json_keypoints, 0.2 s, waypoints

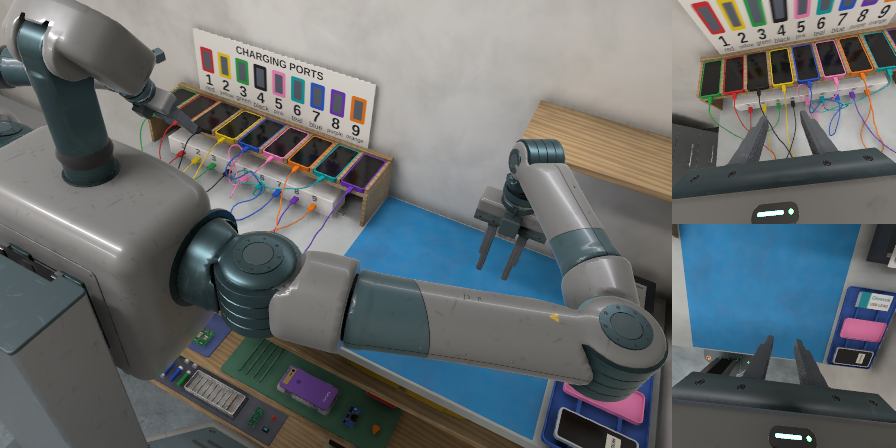R 499 -492 1098, 0 0 -100, -1 -100 0, 39. L 560 340 1100, 60 0 -80, 0 -100 -1, 60. Base. Camera -280 -501 1839, 66 31 -68, 47 -88 6
{"right": {"points": [498.4, -492.1, 1217.8, 499.0, -462.4, 1097.8, 498.4, -521.6, 1097.7]}, "left": {"points": [488.8, 339.1, 1196.5, 560.3, 299.6, 1099.9, 560.7, 379.4, 1100.5]}, "base": [0.0, 0.0, 0.000]}

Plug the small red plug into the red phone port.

{"right": {"points": [498.5, -492.0, 1217.7, 499.1, -462.2, 1097.8, 498.6, -521.4, 1097.7]}, "left": {"points": [483.5, 333.0, 1197.4, 556.9, 292.8, 1102.6, 557.1, 372.7, 1102.6]}, "base": [0.2, 0.0, 0.000]}
